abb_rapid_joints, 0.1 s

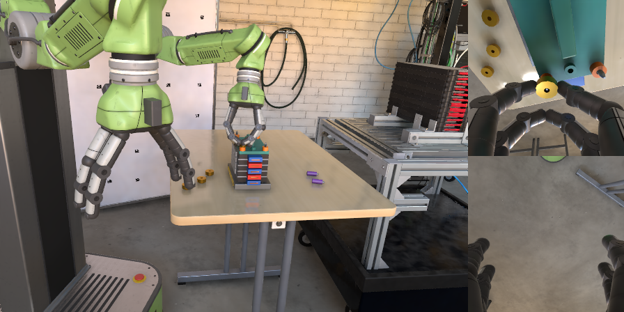R joints 34 -20 74 56 125 142 38, 410 -423 885, 0 0 -100, 61 79 0, 126, tips 18 -74 147, 18 74 147, -18 74 147, -18 -74 147. L joints -15 -12 67 45 55 -116 -124, 497 14 835, 0 -28 -96, 100 1 0, 19, tips 18 18 147, 18 -17 146, -18 -6 143, -18 6 142. Torso joints 709. Base. Camera 606 -846 1099, -14 93 -33, 98 17 5
T_ROB_R: MoveAbsJ [34.4,-20.4,74.5,55.8,124.9,141.6,38.3], vmax, fine, tool0;
T_ROB_R: g_MoveTo 126.1;
T_ROB_R: Set_thumb [18.4,-73.8,146.7];
T_ROB_R: Set_index [18.4,73.7,146.7];
T_ROB_R: Set_middle [-18.4,73.7,146.7];
T_ROB_R: Set_ring [-18.4,-73.7,146.7];
T_ROB_L: MoveAbsJ [-15.1,-12.2,66.7,45.0,54.8,-116.3,-123.7], vmax, fine, tool0;
T_ROB_L: g_MoveTo 19.1;
T_ROB_L: Set_thumb [18.4,18.1,146.6];
T_ROB_L: Set_index [18.4,-17.1,146.2];
T_ROB_L: Set_middle [-18.4,-5.9,142.5];
T_ROB_L: Set_ring [-18.4,6.1,142.5];
Set_torso [708.7];
Set_base [0.0,0.0,0.0];

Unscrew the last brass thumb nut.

T_ROB_R: MoveAbsJ [34.4,-20.5,74.4,55.9,124.9,141.6,38.4], vmax, fine, tool0;
T_ROB_L: MoveAbsJ [-17.4,-19.8,70.7,49.2,44.3,-106.1,-96.4], vmax, fine, tool0;
T_ROB_L: g_MoveTo 4.1;
T_ROB_L: Set_thumb [18.7,3.9,141.4];
T_ROB_L: Set_index [18.4,0.5,139.1];
T_ROB_L: Set_middle [-18.4,1.1,138.8];
T_ROB_L: Set_ring [-18.4,-1.3,139.3];
Set_base [0.1,0.1,0.0];
